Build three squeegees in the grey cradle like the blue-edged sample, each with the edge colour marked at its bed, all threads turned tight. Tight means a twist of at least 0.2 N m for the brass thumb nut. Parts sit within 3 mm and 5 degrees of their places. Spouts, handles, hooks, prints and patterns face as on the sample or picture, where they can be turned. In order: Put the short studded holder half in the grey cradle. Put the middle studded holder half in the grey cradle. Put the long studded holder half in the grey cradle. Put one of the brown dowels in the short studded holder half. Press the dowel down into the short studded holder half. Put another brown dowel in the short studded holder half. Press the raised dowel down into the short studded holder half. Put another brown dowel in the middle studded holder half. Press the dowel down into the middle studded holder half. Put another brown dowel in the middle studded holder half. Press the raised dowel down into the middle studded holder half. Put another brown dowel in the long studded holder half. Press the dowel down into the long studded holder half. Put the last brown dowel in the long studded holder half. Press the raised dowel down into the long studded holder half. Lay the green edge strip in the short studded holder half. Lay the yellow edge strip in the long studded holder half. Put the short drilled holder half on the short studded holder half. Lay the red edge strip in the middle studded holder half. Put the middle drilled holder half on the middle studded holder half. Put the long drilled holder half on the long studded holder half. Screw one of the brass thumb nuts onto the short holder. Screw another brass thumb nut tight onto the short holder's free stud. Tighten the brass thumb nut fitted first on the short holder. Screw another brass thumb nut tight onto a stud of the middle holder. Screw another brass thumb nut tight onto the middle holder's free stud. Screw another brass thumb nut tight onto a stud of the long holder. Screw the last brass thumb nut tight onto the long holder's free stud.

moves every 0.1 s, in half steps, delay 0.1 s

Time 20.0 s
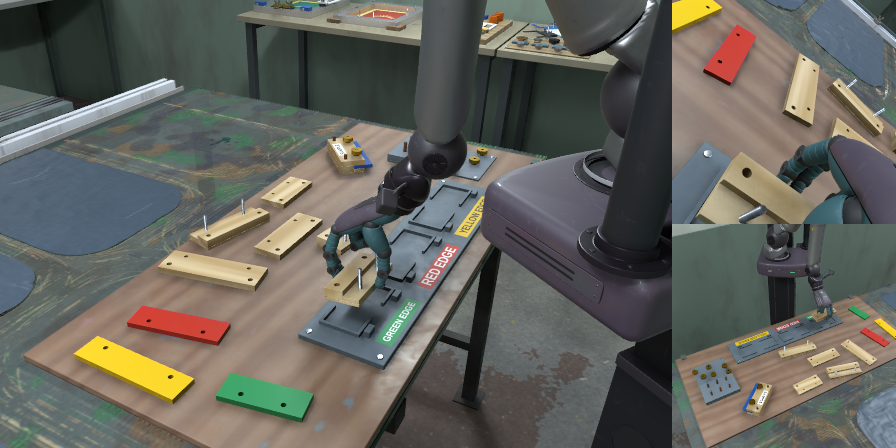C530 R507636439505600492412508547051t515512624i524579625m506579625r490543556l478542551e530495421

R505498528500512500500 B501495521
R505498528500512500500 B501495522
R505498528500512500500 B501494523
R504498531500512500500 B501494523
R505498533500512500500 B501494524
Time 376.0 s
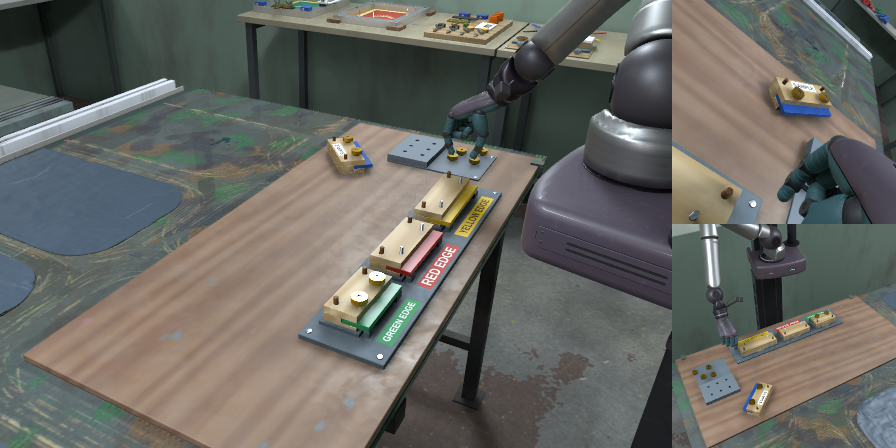C530 R568632552499600500410499543019t514523624i515571626m507544574r490541566l478539560e627513494

R577502626500420500500
R569518614499446498500
R560536596499466498500
R540548565
R524548536
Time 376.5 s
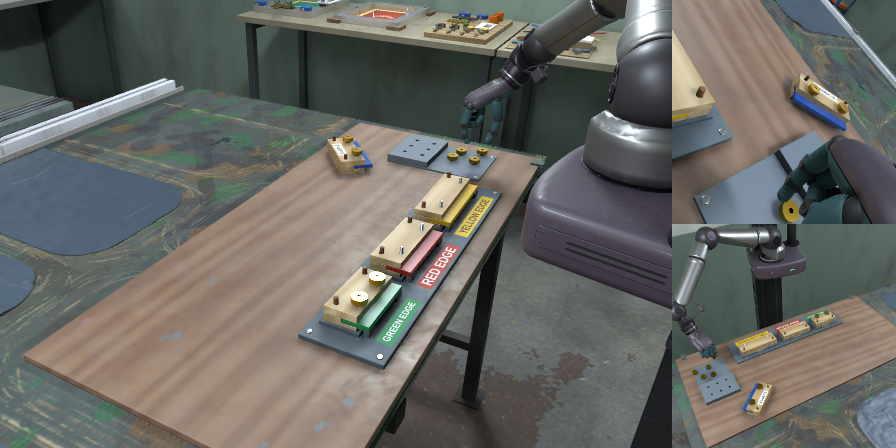C530 R581636576500600499400500498019t514523624i515571626m507544574r490541566l478539560e623536506

R511534515
hold
hold
hold
R499498498
hold
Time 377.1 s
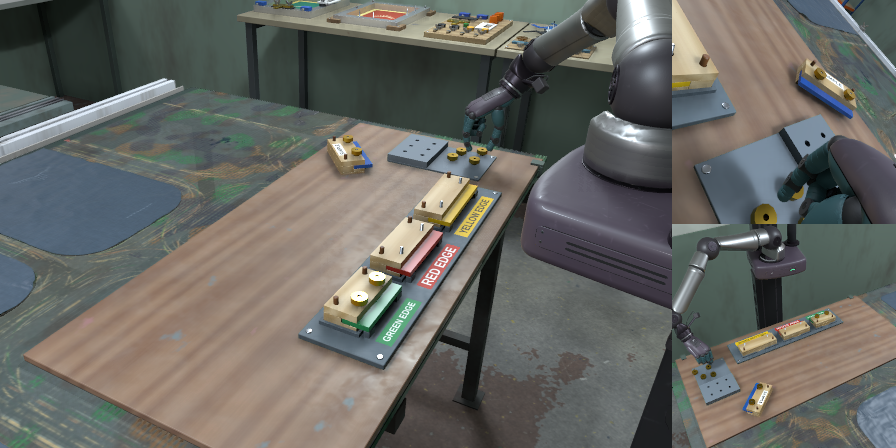C530 R583642580500600500400500497019t514523624i515571626m507544574r490541566l478539560e621546509

hold
hold
R497496497
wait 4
R497508497500494500500
R495520498500490500500
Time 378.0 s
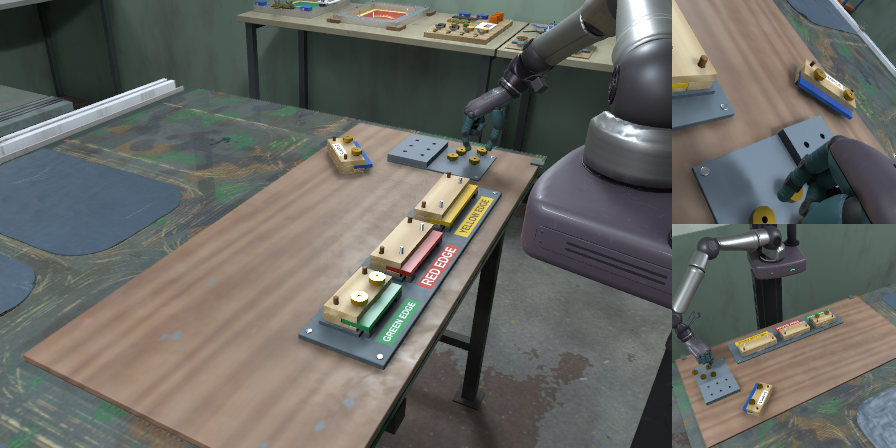C530 R583641580500600500400500497019t514523624i515571626m507544574r490541566l478539560e621546509

R492530497500486500500
R493536499500486500500
R495532498
R498528496
R499516498
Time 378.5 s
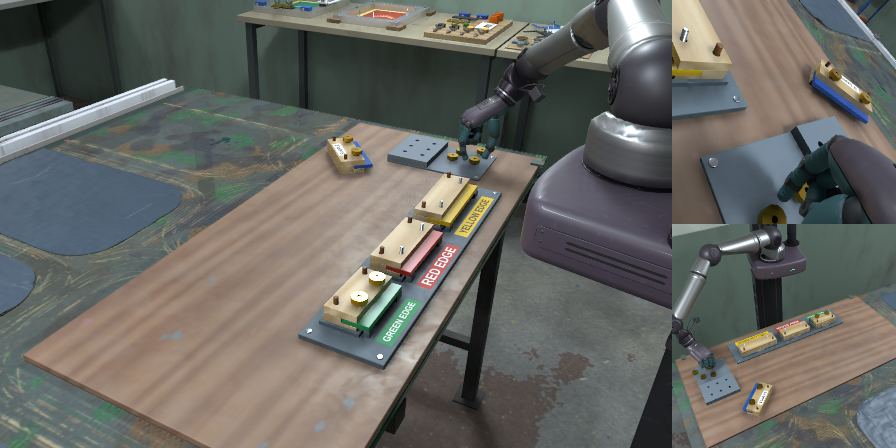C530 R581647580500600499401500489019t514523624i515571626m507544574r490541566l478539560e618552511

hold
hold
hold
Rt501504501i500495500
hold
Ri500494500
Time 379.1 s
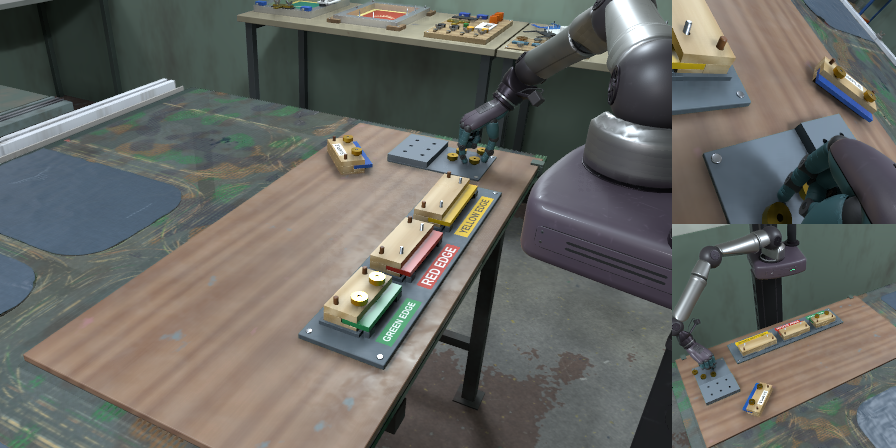C530 R581649580500600499401500489018t515524624i515570626m507544574r490541566l478539560e618554511

Rt500505500i500494500
Rt500506500i500494500
Rt500502499i500498499
Rt500507498i501492498m500500499r500500499l501500499
Rt501514495i502486495m500500497r500500497l501500497
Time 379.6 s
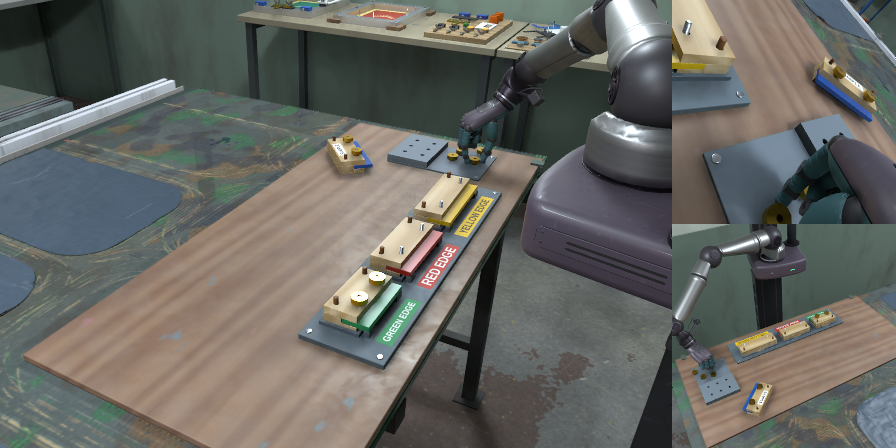C530 R581649580500600499401500489011t515528625i515564626m507544574r490541566l478539560e618554511

R500494496t502518494i503483494
R500476496m500500497r500500497
R500452496t502518495i503483494m500500497r500500497l501500498
R495420487m500500497l501500498
R486398471501496502500m500500497r500500497l500500498
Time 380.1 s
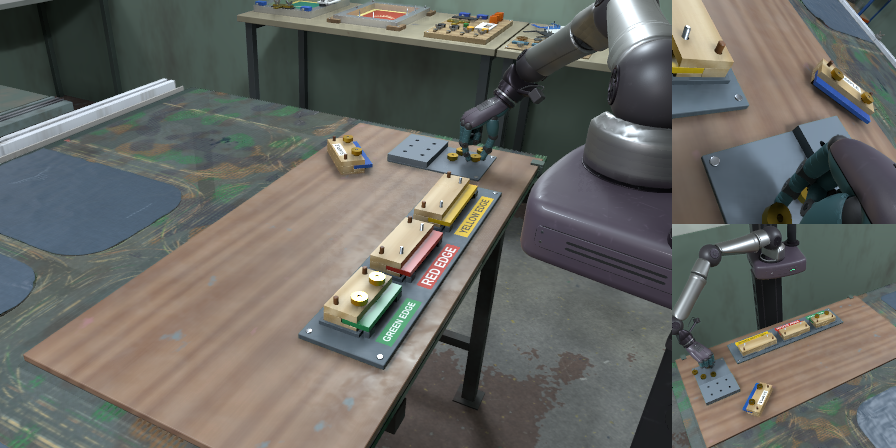C530 R581646580500600500401500489009t515529624i516562625m507544570r490540562l479539556e618552511

R470406439501482502500m500500497r500500497l500500498
R453430405500462500500
R441462380500436500500m500500497r500501497l500501498
R434482367500414500500
R432492364500400500500m500500497l500501498
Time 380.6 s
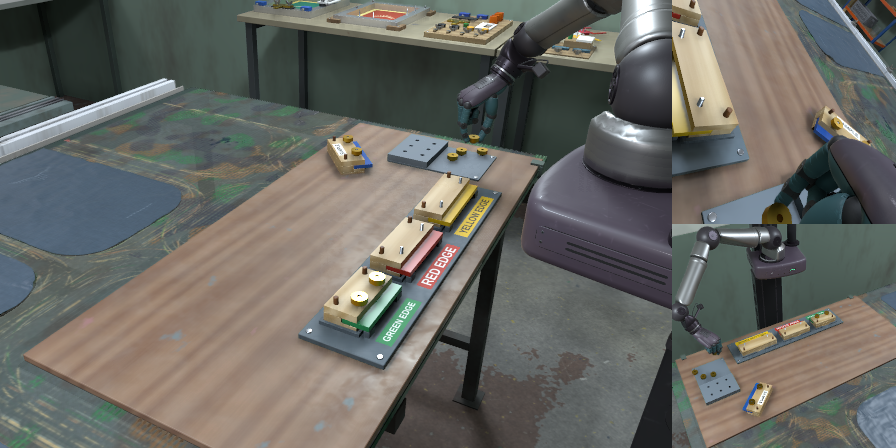C530 R575631567500600500404500472009t515529624i516562625m507544566r491540558l479540553e620533506

R431496362500392500500m500501498r499501499l500501499
R431498362500388500500
R431498362500386500500
R431498362497386499500r500502499
R431498362497388499500
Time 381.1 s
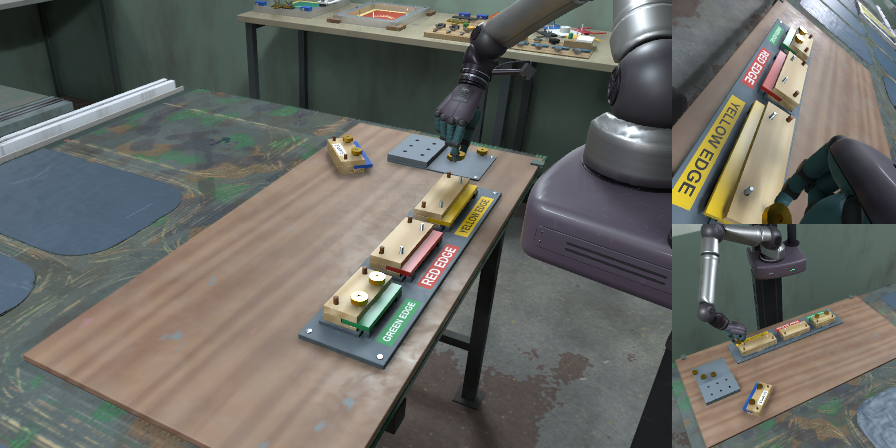C530 R562630540500600501446501416010t515529624i516562625m507545563r490542556l478541551e611526506

R431500362499388498500
R431498362500388500500
R431498362500388500500
R432498364500388500500
R432498364500388500500
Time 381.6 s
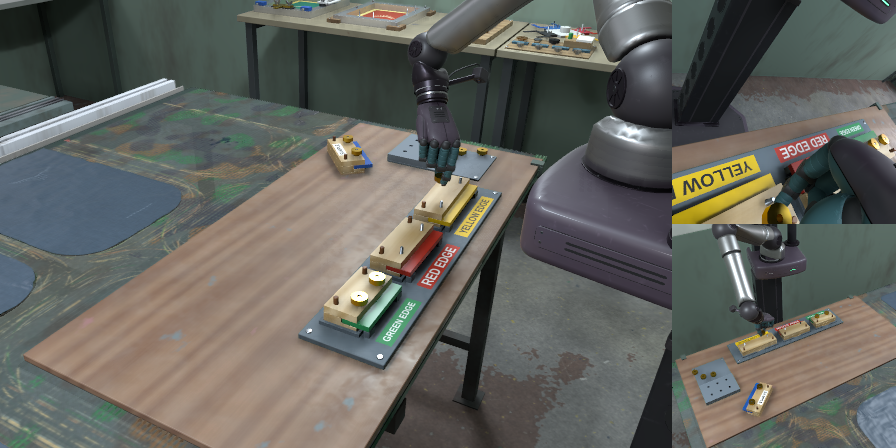C530 R548630513500600501521501402010t515529624i516562625m507545563r490543556l478541551e594520505

R432498364500390500500
R432498364499392498500
R435498365499396498500
R437498370500414500500
R442500381500436500500
